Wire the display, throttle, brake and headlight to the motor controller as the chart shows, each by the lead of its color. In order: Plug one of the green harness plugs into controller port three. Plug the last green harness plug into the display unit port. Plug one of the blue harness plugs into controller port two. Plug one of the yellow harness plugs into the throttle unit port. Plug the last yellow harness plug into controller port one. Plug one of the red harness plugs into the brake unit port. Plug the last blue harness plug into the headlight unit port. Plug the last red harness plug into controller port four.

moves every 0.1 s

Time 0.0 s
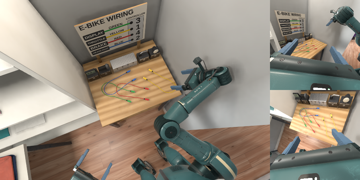C573 R553671320443578524559518579110e528643258 L458669227548507587586514451110e450733151

hold
R500498500 L500498500
R500493500e500492500 L500493500e500493500
R500485500e500484500 L500485500e501485500
R500478500e500478500 L500478500e500478500
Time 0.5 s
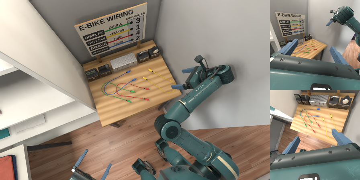C573 R553667320443578524559518579110e529640258 L458666227548507587586514451110e450730151

R500474500e501477500 L500474500e497475501
R500474500e501477500 L500474500e497476501
R500477500e500478500 L500477500e499478500
R500478500e500478500 L500478500e500478500
R500479500e500478500 L500479500e500479500
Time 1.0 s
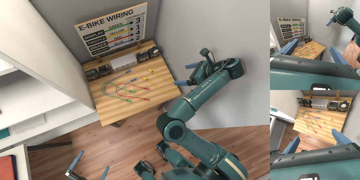C573 R553653320443578524559518579110e529628258 L458652227548507587586514451110e449717152

R500479500e500479500 L500480500e501479500
R500479500e500479500 L500479500e500479500
R500479500e500479500 L500479500e500479500
R500480500e500479500 L500480500e500479500
R500482500e499481500 L500482500e502481499
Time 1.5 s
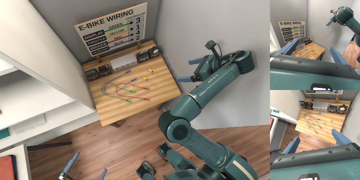C573 R553643320443578524559518579110e529617258 L458642227548507587586514451110e449706152

R500487500e498483501 L500486500e505484498
R500493500
hold
hold
hold
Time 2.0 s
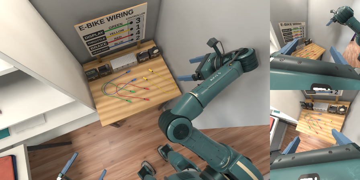C573 R553640320443578524559518579110e528613258 L458639227548507587586514451110e450702151

hold
L502505487491499505500
R500500500 L505512474483497510500
L506515467479496512500
L506515468479497511500
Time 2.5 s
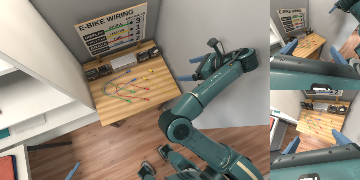C573 R553640319443578524559518579110e528612258 L460644216542533584586514452110e444695142

L505515469479497512500
L505514471480498511500
L504509481487499507500
hold
L500501500499500500500
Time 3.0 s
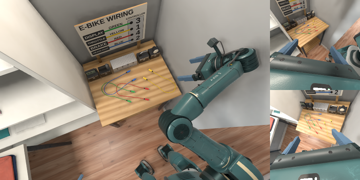C573 R553640319443578524559518579110e528612258 L461648207534557575586514451110e438684132

hold
hold
B503503498
B507507494
B513512490
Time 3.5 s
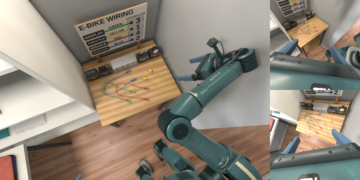C573 R552640320443578525559518578110e527612258 L459648208535557575586514450110e436684133

L498500500 B519517486
B524522482
B528526478
B532529475
B536532473
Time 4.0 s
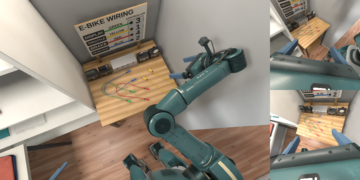C573 R544640322445578529565518574110e516612262 L443648218540557572582513444110e416684143

B538534471
B540536469
B541537468
B541537469
B541536469
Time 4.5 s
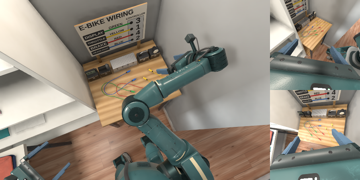C573 R533640326448578535572518567110e497612270 L422648233547557567575513436110e385684163

B540535470
B538534471
B534532473
B531528476
B527524479
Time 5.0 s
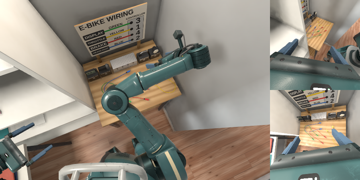C573 R522640332452578540579518558110e482612279 L401648251555557562568513428110e359684184

B522520483
B517516487
B512511491
B506506495
hold
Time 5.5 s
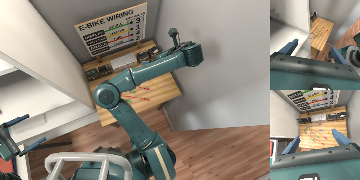C573 R518640334454578542581518555110e475612284 L395648258557557560565513425110e349684194

hold
hold
hold
hold
hold
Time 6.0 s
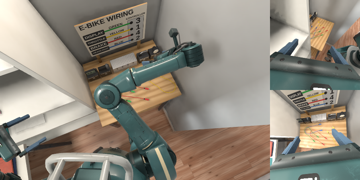C573 R518640334454578542581518555110e475612283 L395648258557557560565513425110e349684194

R503501500500502500500
R506503501499505499500
R511505502498509499500e500510506
R515506502497513499500e500515509
R519508502497517498500e500519510
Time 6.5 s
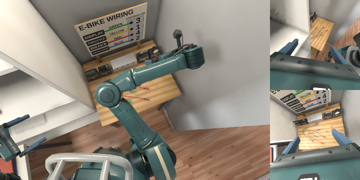C573 R524642335462580546589519541110e475616286 L395648258557557560565513425110e349684194

R523508502497520497500e500522511
R527508502497523497500e501526513
R529507501498526497500e502530513
R530506500500528496500e502534512
R530503499502529495500e504538512
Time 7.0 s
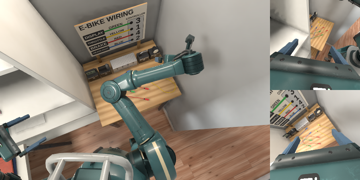C573 R538645335490583555599514497110e476630292 L395648258557557560565513425110e349684194

R529500498504530494500e504541510
R527497498506530493500e504545508
R523493498509529492500e507549506
R516490500512527491500e508552502
R508488503514523490500e511554499
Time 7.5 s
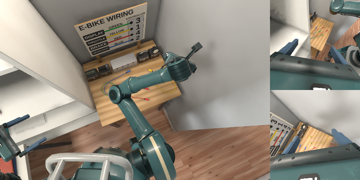C573 R549642334532572561586505449110e479654296 L395648258557557560565513425110e349684194

R499486508516518490500e511554495
R488488513517512489500e514554491
R476491519516507489500e515554487
R464498524514501489500e518552483
R453508528512496490500e519550479
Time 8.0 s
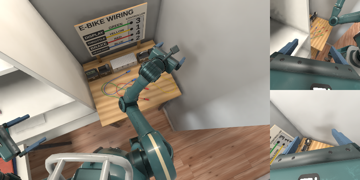C573 R538638343554545571578505438110e487682290 L395648258557557560565513425110e349684194

R444520529509492491500e521548476
R437533527506489492500e522545473
R433544522503486494500e523541471
R432554514501485497500e523537469
R434562506498485499500e522532468
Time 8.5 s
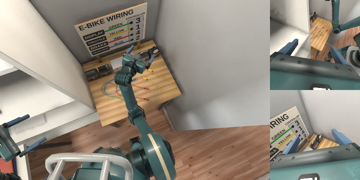C573 R504660354541534585590500457110e498705276 L395648258557557560565513425110e349684194

R437569498496485501500e522528468
R442572491494485502500e522524469
R450572484492487502500e520520470
R457569479491489502500e518516473
R464563476491490503500e517513475
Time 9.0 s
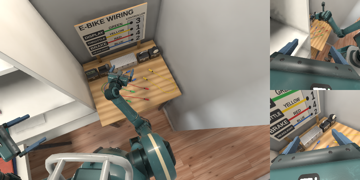C573 R476697347520545587598498479110e509717259 L395648258557557560565513425110e349684194

R471556475491492503500e515510478
R477547476492493502500e512507482
R483538479493495501500e510506486
R489527484495497501500e507504490
R494516490497498501500
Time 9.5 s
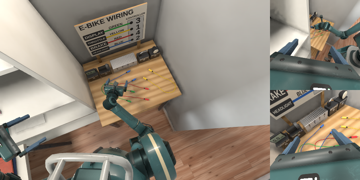C573 R467717337511555583599499488110e515721251 L395648258557557560565513425110e349684194

R497507496
hold
hold
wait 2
R499498502501499500500
R497496506503498500500
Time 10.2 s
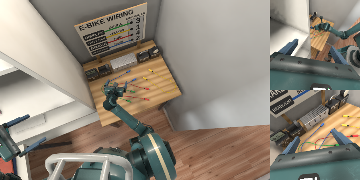C573 R466718336509555583599500489110e515721250 L395648258557557560565513425110e349684194

R495493511506496499500
R492489515509493498500
R489485519512491497500
R487482522514489497500
R484479523516487496500
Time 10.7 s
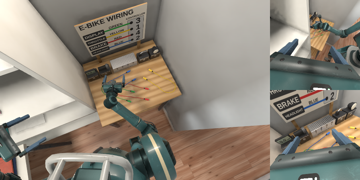C573 R462712345500540592600497502110e519720255 L395648258557557560565513425110e349684194

R481476523518485495500
R479475522519483494500
R477474520520481493500
R475474517521479492500
R475475513521478491500e519489520
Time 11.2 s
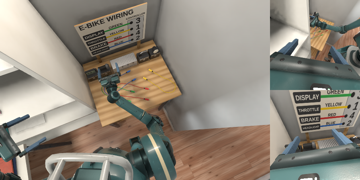C573 R450699356472509596593479529110e527716266 L395648258557557560565513425110e349684194

R476478509521477490500e519487519
R477483504520476489500e521485520
R480488500520475488500
R485492497519475487500
R489497494517475486500
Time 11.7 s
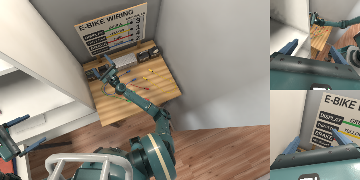C573 R439691358434488574567447552110e538708276 L395648258557557560565513425110e349684194

R495502492515475485500
R501508490513476485500
R508511490511477485500
R513513489509478485500
R518512490508480486500e520477512
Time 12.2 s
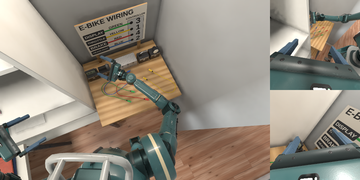C573 R441695354407498538525422557110e549697284 L395648258557557560565513425110e349684194

R521514490506482487500
R524513491505484488500
R525512492503485489500
R525510493502487490500
R523509493502489491500
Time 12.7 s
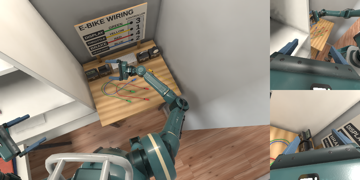C573 R452701349402515513494416554110e557688287 L395648258557557560565513425110e349684194

R520507494501492492500
R516504496500494494500
R512503498500495496500
R507502499
hold
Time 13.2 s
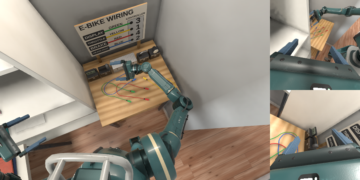C573 R461704347403526501478417551110e560684288 L395648258557557560565513425110e349684194

hold
hold
R493508489502494497460
R486517477504488495460
R482522470505484493460
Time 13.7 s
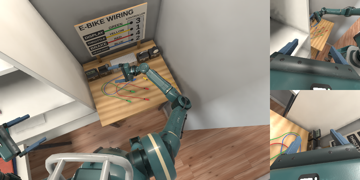C573 R458709341405530491469416545096e558684288 L395648258557557560565513425110e349684194

R482524467506483491460
R484526464507480490460e485498510
R486529461507478490460
R490529462508477489460
R494528463508477489468
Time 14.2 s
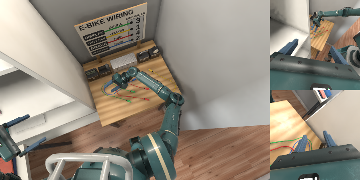C573 R450723322422550463441421517051e550685293 L395648258557557560565513425110e349684194

R498527465508476489500
R501526468508476489500
R505524472508477488500
R509523475507477488500
R512521478507477488500
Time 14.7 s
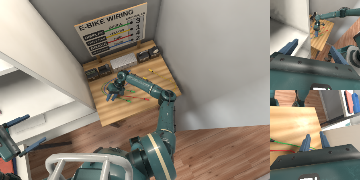C573 R453736306455570444427435478032e540684297 L395648258557557560565513425110e349684194

R514520481508477488500
R516518486508477488500e482492508
R519517489507477487500
R521514493507478487500
R522511496508478486500
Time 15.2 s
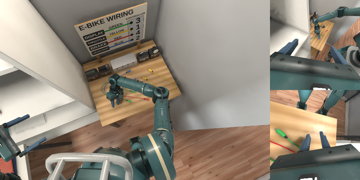C573 R461744300493582443430455444032e531681300 L395648258557557560565513425110e349684194

R523508501508478486500
R523506505507478485500
R523503509507479485500
R523500512508480484500
R521496513508482485500
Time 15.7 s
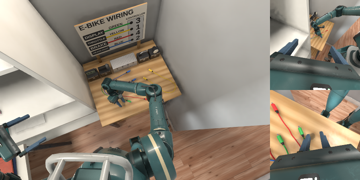C573 R475746304539584463451484414032e522678302 L395648258557557560565513425110e349684194

R519494514507484486500e484483506
R516493514506486487500e484481506
R513492514506488488500e484482505
R508495509504493493500e490489503
hold
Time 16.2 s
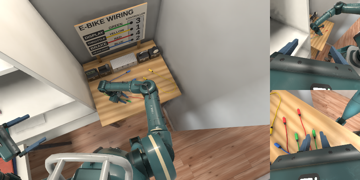C573 R481743310560578480468500405032e515670305 L395648258557557560565513425110e349684194

hold
hold
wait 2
R507509501
R514517501499501500500
R512520501
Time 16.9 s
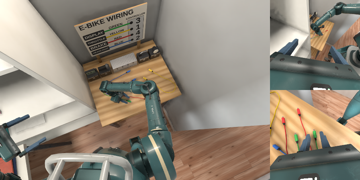C573 R484747310560577479467500405032e516671305 L395648258557557560565513425110e349684194

R505516501500501500500
R501510500
hold
hold
hold
R499500500
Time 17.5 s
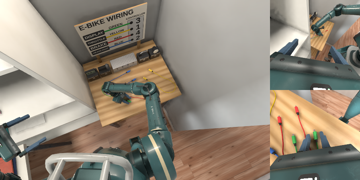C573 R486751311560577479467500406032e516673304 L395648258557557560565513425110e349684194

R499502500
R500503500
R500504500
R500504500
R500504500
